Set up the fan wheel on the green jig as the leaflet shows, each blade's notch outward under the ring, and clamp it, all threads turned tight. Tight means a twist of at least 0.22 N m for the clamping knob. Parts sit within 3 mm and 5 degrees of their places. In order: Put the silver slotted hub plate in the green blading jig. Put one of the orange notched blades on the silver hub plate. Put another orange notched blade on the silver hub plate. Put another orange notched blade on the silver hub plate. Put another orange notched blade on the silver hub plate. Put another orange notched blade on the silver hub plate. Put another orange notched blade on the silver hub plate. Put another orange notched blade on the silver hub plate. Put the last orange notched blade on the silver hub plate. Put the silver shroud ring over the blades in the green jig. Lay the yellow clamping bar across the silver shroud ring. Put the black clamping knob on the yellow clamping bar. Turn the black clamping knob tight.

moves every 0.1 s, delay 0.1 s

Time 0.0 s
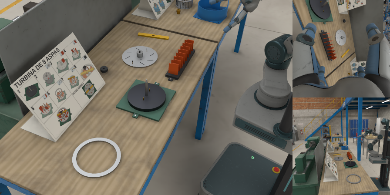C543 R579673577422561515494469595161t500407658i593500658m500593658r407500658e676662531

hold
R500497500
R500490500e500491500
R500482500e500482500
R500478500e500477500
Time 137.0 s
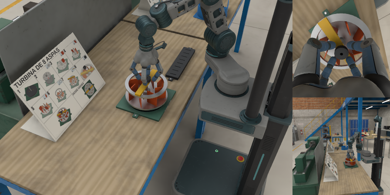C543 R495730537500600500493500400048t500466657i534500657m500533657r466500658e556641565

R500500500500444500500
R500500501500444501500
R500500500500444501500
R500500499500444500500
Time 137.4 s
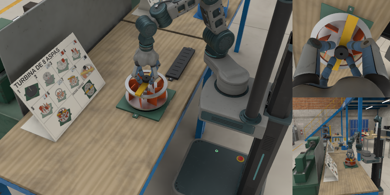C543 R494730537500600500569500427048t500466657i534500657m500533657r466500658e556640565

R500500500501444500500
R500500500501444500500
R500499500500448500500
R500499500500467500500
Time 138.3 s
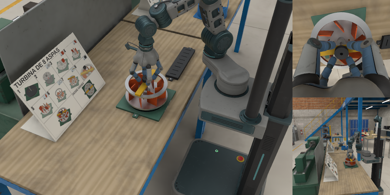C543 R494730537500600500598500521048t500466657i534500657m500533657r466500658e556640565

hold
R500501501
hold
R500500500
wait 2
R500500500500502500500t500504500i495500500m500495500r505500500
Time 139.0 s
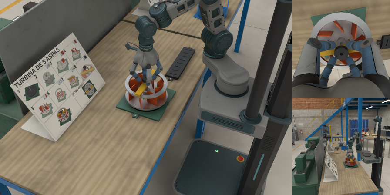C543 R494730537500600500598500521048t500466657i534500657m500533657r466500658e556640565

R500500500500503500500
R500500500500504500500t500504500i495500500m500495500r505500500
R500500500500506500500t500504500i495500500m500495500r505500500
R500500500500511500500t500504500i495500500m500495500r505500500
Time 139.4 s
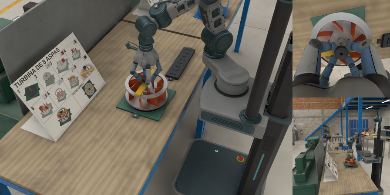C543 R494730537500600500599500516039t500471657i529500657m500529657r471500658e556640565

R500500500500519500500t500504500i495500500m500495500r505500500
R500500500500535500500t500504501i500500499m500500499r501500500e502503500
R500500500500550500500t500501499i496500498m500495498r504500498
R500500500500558500500t500504498i490500496m500489496r510500496
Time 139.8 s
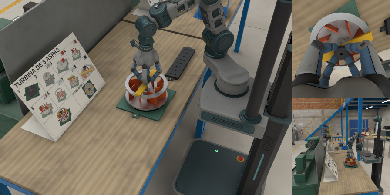C543 R494730537500600500597500477035t500474658i527500658m500527658r473500658e556640565

R500501500500560500500t500508496i485500494m500484494r515500493
R500500500500560500500t500508496
R500500500500559500500
R500500500500559500500
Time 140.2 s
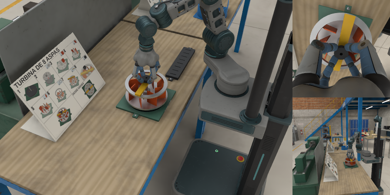C543 R494730537500600500544500410032t500474657i525500657m500525657r475500657e556640565

R500500500500559500500
R500500500500560500500e502503500
R500500500500560500500
R500500500500559500500
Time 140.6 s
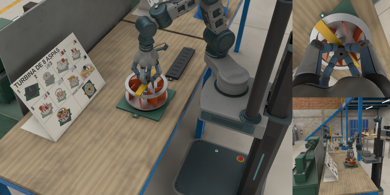C543 R494731537500600500460500408032t500474656i525500657m500525657r475500657e556640565

R499500500500559500500
R500500500500559500500
R500500500499559500500
R500500500499559500500
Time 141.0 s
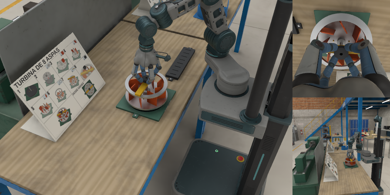C543 R494731537500600500404500472032t500474656i525500657m500525657r475500657e556641564

R500500500500560500500
R500500500500560500500e500503499
R500500500500559500500
R500500500499559500500
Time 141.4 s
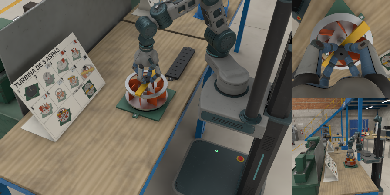C543 R494731537500600500417500556032t500474656i525500657m500525657r475500657e556641565

R499500500499559500500
R500500500500560500500
R500500500500560500500
R500500500499559500500e501503500
